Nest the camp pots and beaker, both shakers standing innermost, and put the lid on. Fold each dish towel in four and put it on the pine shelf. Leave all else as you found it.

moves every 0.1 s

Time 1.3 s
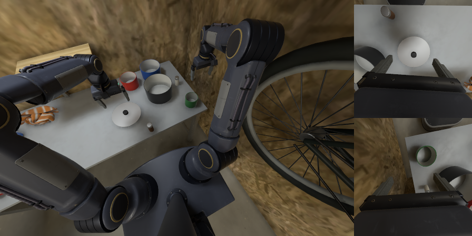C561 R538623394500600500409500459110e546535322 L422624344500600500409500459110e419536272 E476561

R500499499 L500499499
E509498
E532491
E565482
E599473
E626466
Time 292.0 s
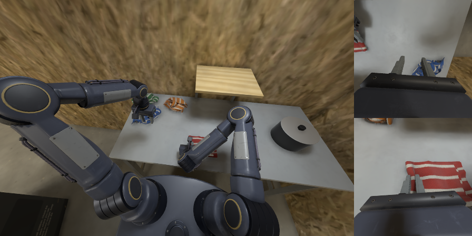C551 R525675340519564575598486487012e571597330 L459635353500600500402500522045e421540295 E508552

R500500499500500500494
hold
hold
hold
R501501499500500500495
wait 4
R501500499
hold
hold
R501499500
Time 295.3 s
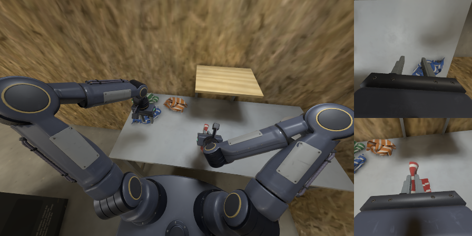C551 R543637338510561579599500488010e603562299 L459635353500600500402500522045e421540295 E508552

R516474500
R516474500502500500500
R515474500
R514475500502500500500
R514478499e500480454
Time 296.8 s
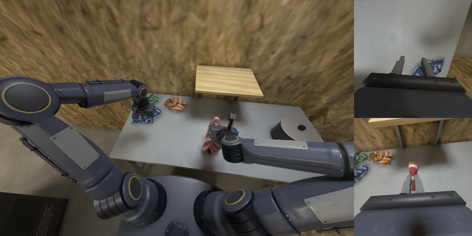C551 R553621339510558581599500487010e607544264 L459635353500600500402500522045e421540295 E508552

hold
hold
hold
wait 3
R498499499499500500500
R495499500498500500500
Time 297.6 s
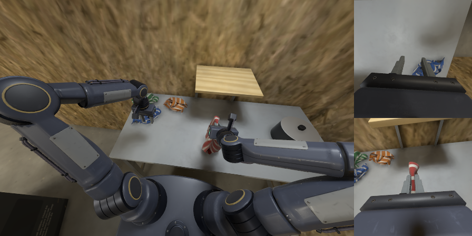C551 R553620339510558581599500487010e607544264 L459635353500600500402500522045e421540295 E508552

R489499503495500500500
R484499505493500501500
R479499506491500501500
R478499505491500501500
R477499505490500501500
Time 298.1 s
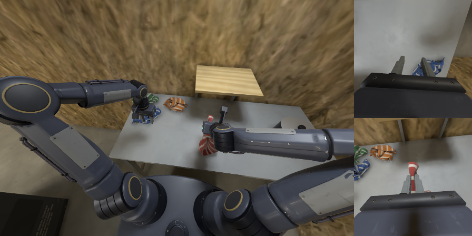C551 R545620342510567573599500487010e604545273 L459635353500600500402500522045e421540295 E508552

R477499505490500502500
R477499506491499502500
R477499506491499501500e492510530
R478499505491500501500e490511530
R477499505490500501500
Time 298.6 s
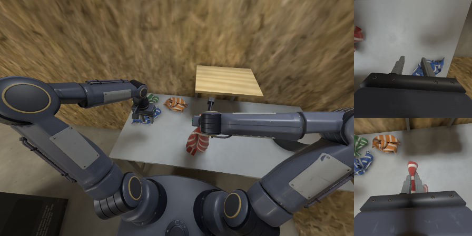C551 R533620345508579561599500488010e600549287 L459635353500600500402500522045e421540295 E508552

R478499505491500501500
R480499504492500501500
R486499503494500501500
R491499502496500501500
hold
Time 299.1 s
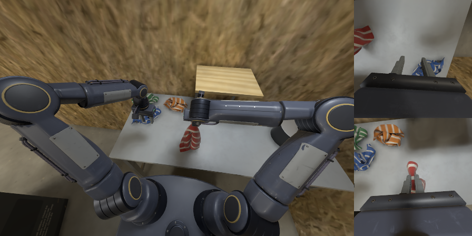C551 R525620347506587550599500488010e594552297 L459635353500600500402500522045e421540295 E508552

R499499499
hold
hold
hold
hold
